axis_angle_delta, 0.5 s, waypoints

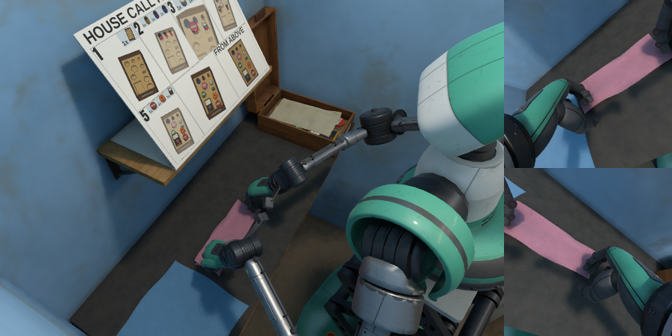R 429 155 44, -12 4 -99, 97 22 -11, 30, tips 15 24 124, 24 69 125, 6 69 125, -10 40 66, -22 39 59. L 379 347 44, -9 -7 -99, -97 -22 10, 31, tips 15 -24 124, 24 -70 125, 6 -70 125, -9 -40 66, -21 -39 59. Base. Camera 33 573 912, 47 -46 -76, -72 -69 -3

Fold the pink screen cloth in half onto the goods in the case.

right position: -0.3 -0.1 -0.4; rotation: -0.41 0.83 0.38 0.2; gripper: 3.1; thumb: 0.0 0.0 0.0; index: 0.0 0.0 0.0; middle: 0.0 0.0 -0.1; ring: 0.0 0.0 0.0; little: 0.0 0.0 0.0
left position: -0.3 -0.1 -0.4; rotation: -0.71 0.71 0.00 0.4; thumb: 0.0 0.1 0.0; index: 0.0 0.0 0.0; middle: 0.0 -0.1 0.1; ring: 0.0 0.0 0.0; little: 0.0 0.0 0.0
base: 0.0 0.0 0.0
